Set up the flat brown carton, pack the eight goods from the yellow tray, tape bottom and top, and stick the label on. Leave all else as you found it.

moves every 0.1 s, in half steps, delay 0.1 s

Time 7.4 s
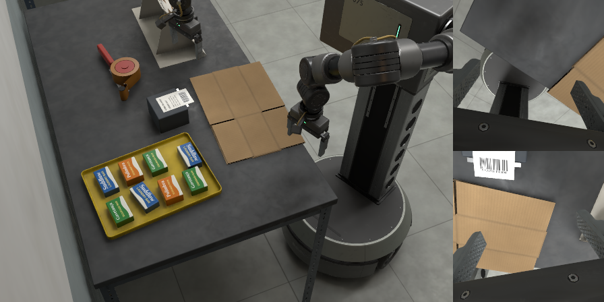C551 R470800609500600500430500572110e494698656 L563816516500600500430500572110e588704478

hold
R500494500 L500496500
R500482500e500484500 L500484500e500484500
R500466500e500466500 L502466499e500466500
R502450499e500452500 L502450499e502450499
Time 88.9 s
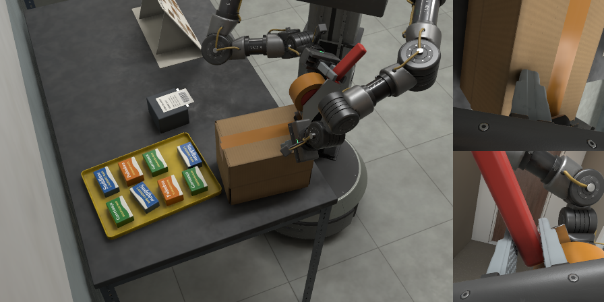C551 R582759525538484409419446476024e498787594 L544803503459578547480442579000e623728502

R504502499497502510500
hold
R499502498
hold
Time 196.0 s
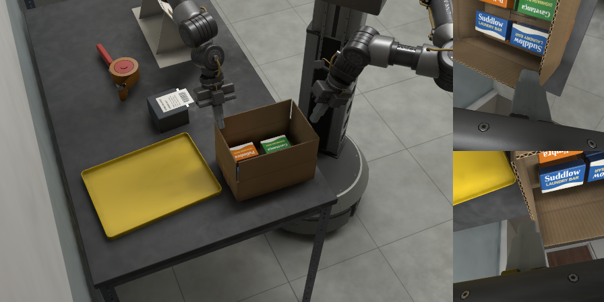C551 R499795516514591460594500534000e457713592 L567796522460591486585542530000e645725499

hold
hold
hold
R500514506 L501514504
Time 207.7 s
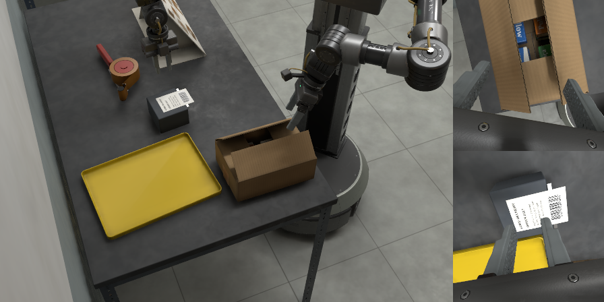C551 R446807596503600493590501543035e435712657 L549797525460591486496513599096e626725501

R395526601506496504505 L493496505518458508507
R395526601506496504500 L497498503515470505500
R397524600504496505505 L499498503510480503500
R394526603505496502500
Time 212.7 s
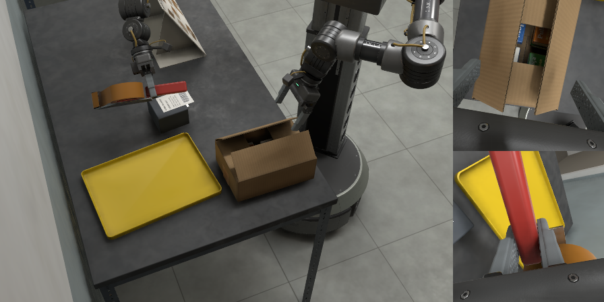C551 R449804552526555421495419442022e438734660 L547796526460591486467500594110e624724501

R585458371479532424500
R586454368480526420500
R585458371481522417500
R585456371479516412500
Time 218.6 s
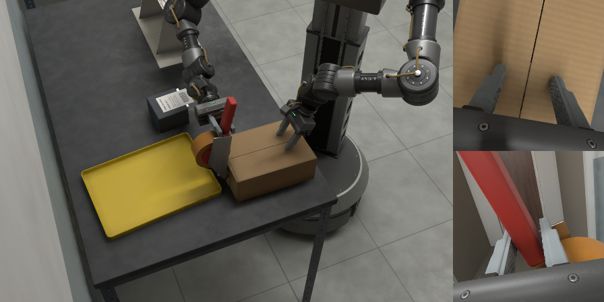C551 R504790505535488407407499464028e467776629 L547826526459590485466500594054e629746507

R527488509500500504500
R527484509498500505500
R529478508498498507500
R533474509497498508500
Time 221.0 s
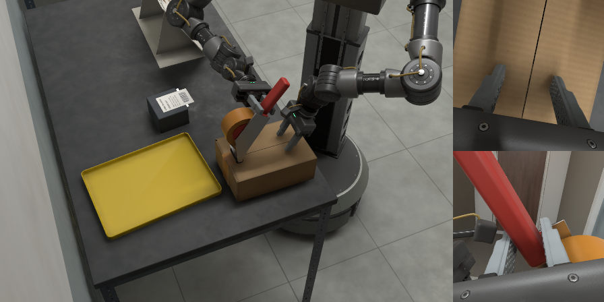C551 R533780515538491408412466467029e470778629 L547823523459591496467490594040e632744505

R525508510 L503488435564506505470
R532510511 L502498433566508504475
R540510515 L501510442555506504500
R550510519 L500518457545504504500
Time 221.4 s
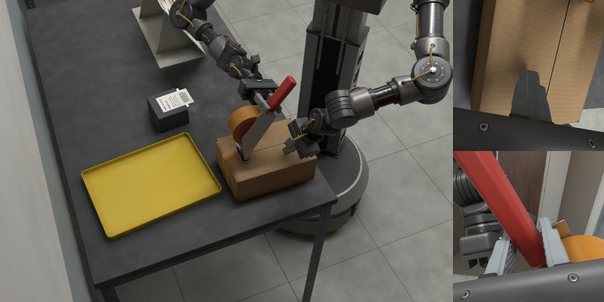C551 R539780517538491408412466467029e473780629 L548823511458584534472452583000e632742505

R560508522 L504524477525502503500
R570508526 L505526492
R580508529 L506520500
R584508530e554534501
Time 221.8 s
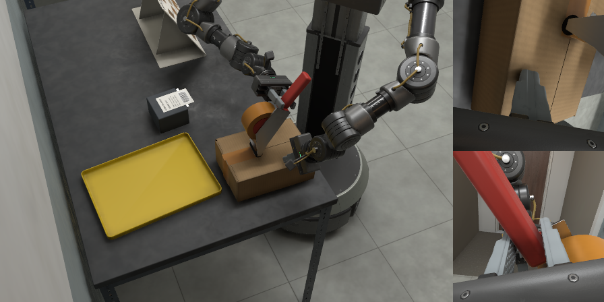C551 R551780522538491408412467467029e480786630 L548825508456579544474442577000e627743506

R585510527
R585510527
R586510529
R586510529503498497500
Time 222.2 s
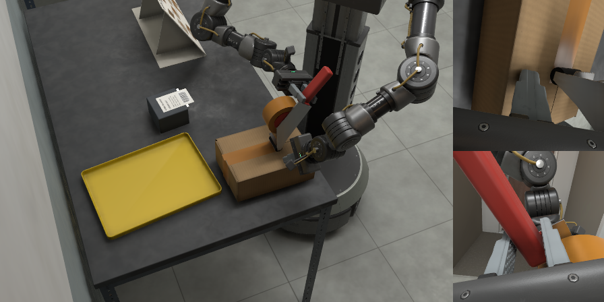C551 R568781528538491408412466467029e492792630 L548826508456578544474442577000e627743506

R576510524
R566510520503500497500
R551508517503500497500
R539508511502500499500
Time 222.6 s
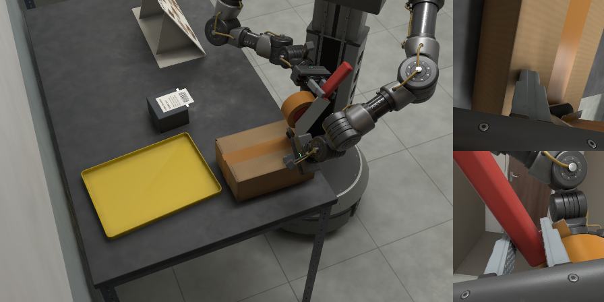C551 R580781532538491408412465467029e503797631 L548826508456578544474442577000e627743506

R524506506496500512500e516504496
R519506504490502530500e507500491
R513502501485502538500e502498489
R511500500484504536500e503498492
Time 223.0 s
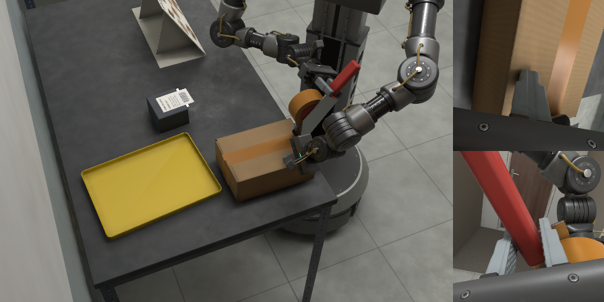C551 R584781533539492408419449470025e505797630 L548826508456578544474442577000e627744506

R506502500490502523500
hold
hold
hold
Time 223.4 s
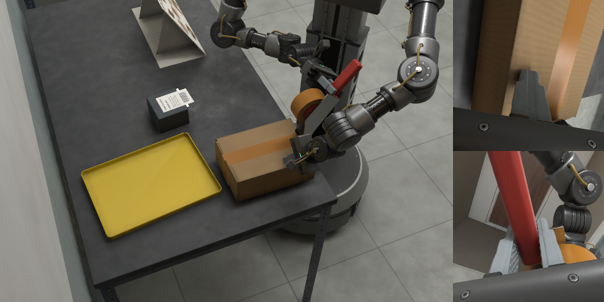C551 R585781533539492408425439474022e505797629 L548826508456578544474442577000e627743506

R519512504498500507500
R537524512497498514500
R553534516494498524500
R556536517493500526500
R560540517491500531500
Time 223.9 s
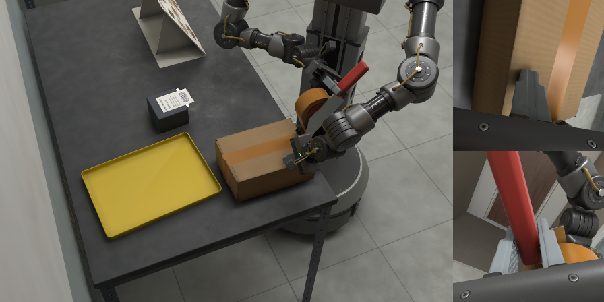C551 R590785535540493409432431475023e509798630 L548825508456578544474442577000e627743506

R566544522490500534500
R564554520488500535500
R557562519487500537500
R542570514485500540500e531502497
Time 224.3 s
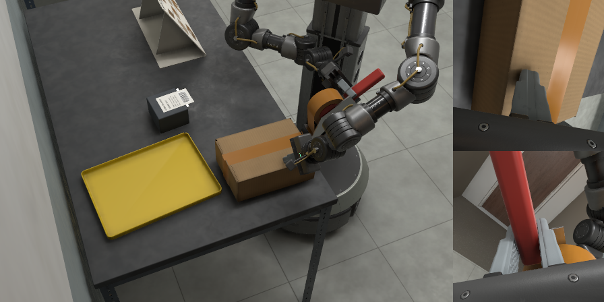C551 R602793539541495409449416481022e519800631 L548826508456578544474442577000e627743506

R529572508487500539500
R516570502487500539500
R513560501488500537500
R507536502492500524500
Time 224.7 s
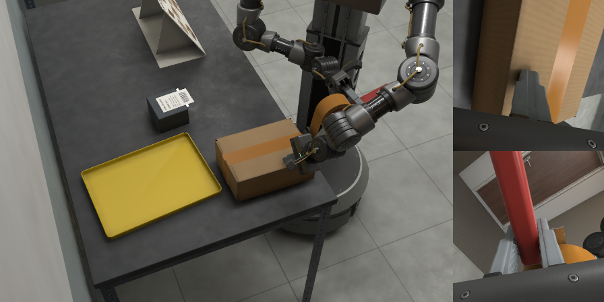C551 R610809542542498409475404490022e525800631 L548826508456578544474442577000e627743506

R499516498
hold
hold
hold
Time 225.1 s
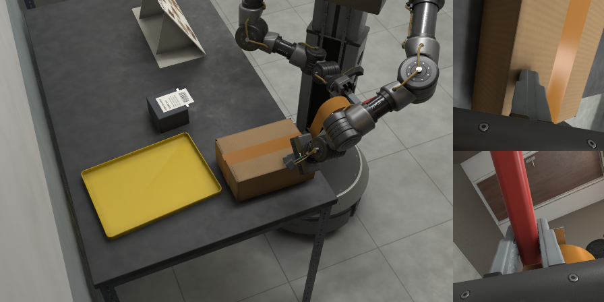C551 R611812542543499410481402492022e526800631 L548825508456578544474442577000e627743506

R493508494498500507500
R494516496497500510500
R494524496
R496526495
R495526493498502505500
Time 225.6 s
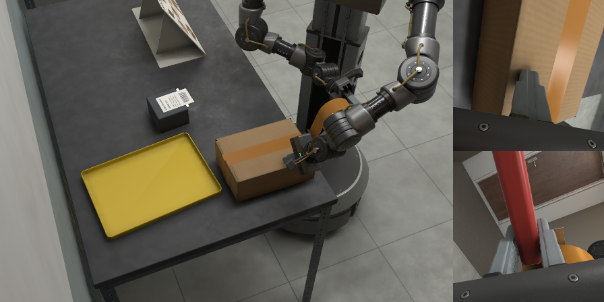C551 R611815543543500410484402493023e527800631 L548825508456578544474442577000e627743506

R493526494
R494522496
R492520497
R493510494
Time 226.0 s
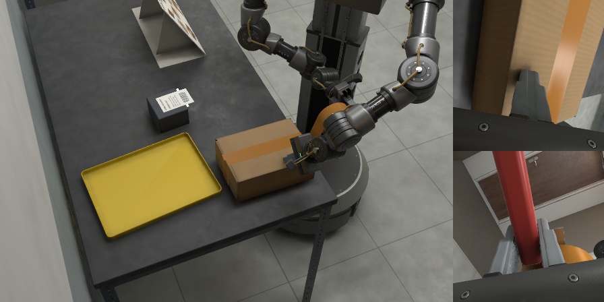C551 R611820543543500410485401493023e528801631 L548825508456578544474442577000e627743506

hold
R493500494
hold
hold
R484472491505502485500
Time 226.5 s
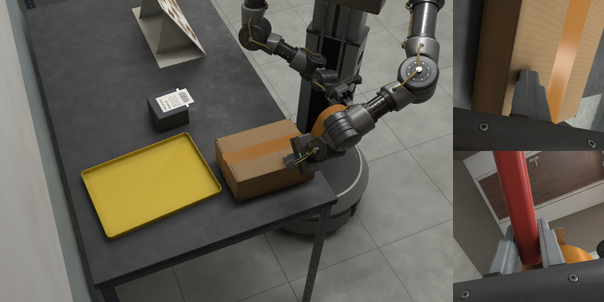C551 R611821543543500410485401493023e529801632 L548825508456578544474442577000e627743506

R472444487512502465500
R456422481518500448500
R445416479518500442500e445496502
R435416476519500439500e442494501
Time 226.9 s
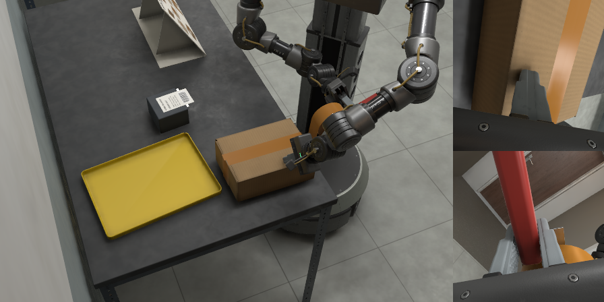C551 R605811540542497409461409484023e524801633 L548826508456578544474442577000e627743506

R430424474520500441500e445494502
R419434469521500443500e443492503
R417446468518500446500e442490501
R432462473512500463500e452490499
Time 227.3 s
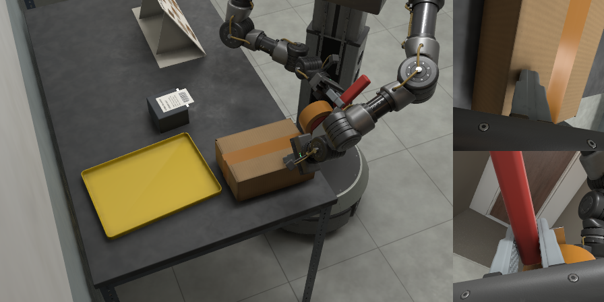C551 R589796535540493409425440472023e510799634 L548825508456578544474442577000e627743506

R453478479504502483500e469492497
R477492490500502496500
R492498495
hold
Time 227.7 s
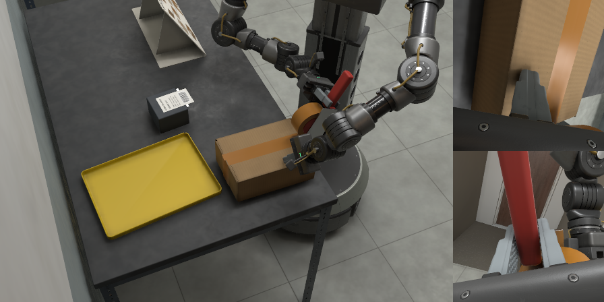C551 R584793533539491408419449470024e506798634 L548825508456578544474442577000e627743506

hold
R526502505 L506502500
R555500515498502507500 L506488498
R596484527501500513500 L509474490
R618466534502500523500 L512462480
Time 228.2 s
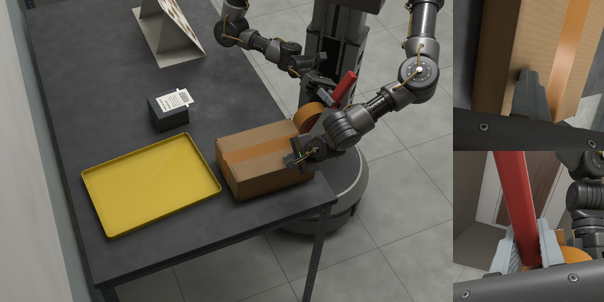C551 R589793534538492408420447471022e514800634 L548824508457579544473442577000e628742505

R608456540507500545500e591508492 L511462479500500500500
R568458542511500567500e574502491 L510470481
R487474537512494581500 L504484488
R414498533514488585500
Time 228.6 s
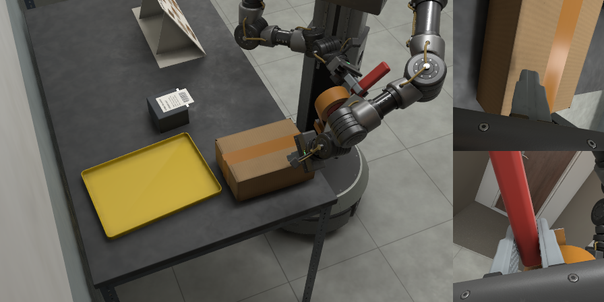C551 R607786542538510408442426468022e528801633 L550817504457579544473442577000e629738504

R361518528513484579500
R344522524511484568500e362478493
R341524521510482560500e328456483
R345524519508482555500e297422469
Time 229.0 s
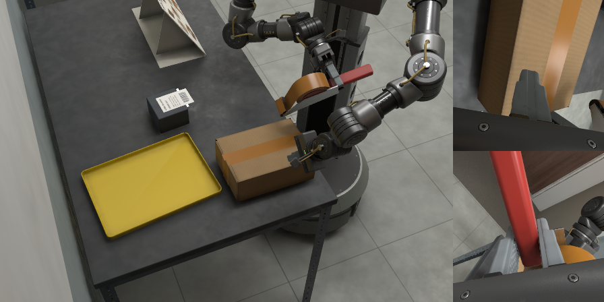C551 R582789548536537414486411456022e503797632 L550817504457579544473442577000e629738504

R347524521509480550500e271374458
R347524521510480548500e270334460
R342524523511480545500e293304471
R339526526510480543500e330294488
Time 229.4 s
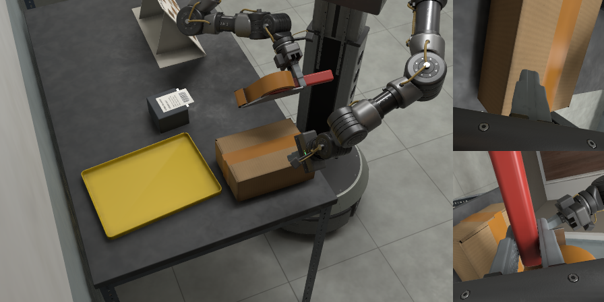C551 R554793552532553422521415451022e463770626 L550818503457579544473442577000e629738504

R336524529512478542500e366304513
R336524531514476542500e401334543
R335524534513476540500e428366569
R337522533513476538500
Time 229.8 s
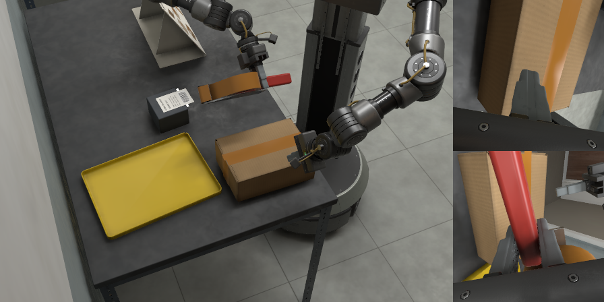C551 R528797557529565430546426451022e445744630 L550818503457579544473442577000e629738504

R338520535512476536500
R342518535511476534500
R344516539512476532500
R346516540512474532500e490450568
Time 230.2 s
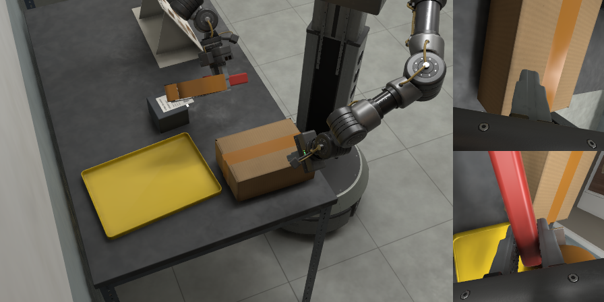C551 R494803565523578442572446456022e436724650 L550817504457579544473442577000e629738504

R347516542512472530500e496458555
R346516545512472530500e498468550
R349516548513472527500e499474541 L500500500
R350514551515470527500e499476526
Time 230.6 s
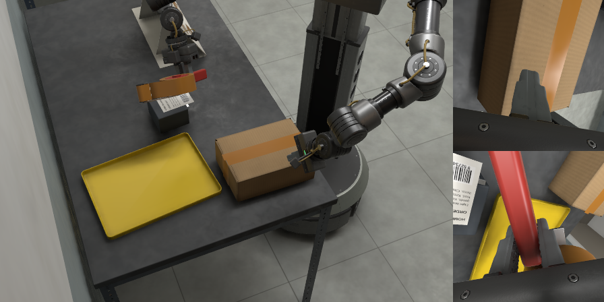C551 R464806573518587454588465468022e435717659 L550818504457579544473442577000e629738504

R353516557515468527500
R353516559516468524500
R356518564516468524500
R359516567517466521500
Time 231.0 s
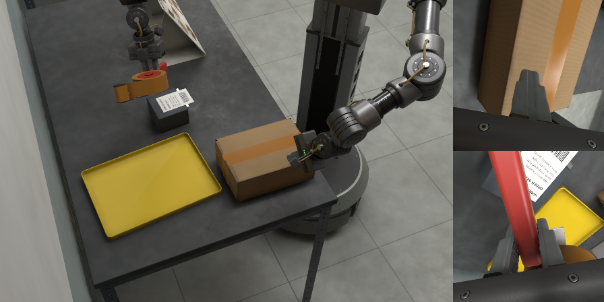C551 R436810585512594467597483486022e435714661 L550817503457579544473443577000e629738504

R362518577517464521500
R365520582519464521500e496494474
R373524592519464521500
R380526600520462518500
